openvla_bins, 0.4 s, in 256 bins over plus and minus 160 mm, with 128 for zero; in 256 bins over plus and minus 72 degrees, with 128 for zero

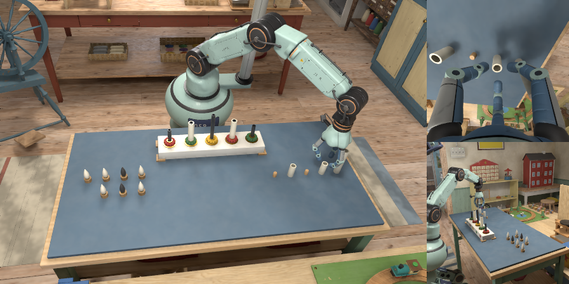R 405 59 1174, -6 72 69, 98 18 -10, 38, tips 0 -27 147, 23 14 147, -23 14 146. Base. Camera 913, 6 -72 -69

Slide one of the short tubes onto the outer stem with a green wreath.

127 141 140 128 128 128 30 128 136 128 122 124 128 134 124 128 128 128 128
